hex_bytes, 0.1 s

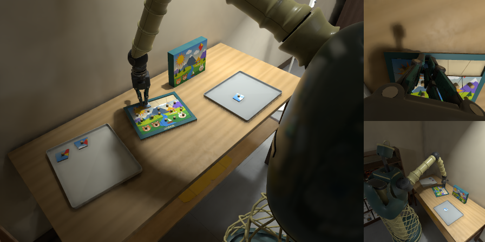R -187 812 993, 0 100 -1, 98 0 21, 10. Base. Camera 859, 0 69 72, 100 0 0

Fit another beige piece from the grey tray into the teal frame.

8047FE81A800800800FFF800800800
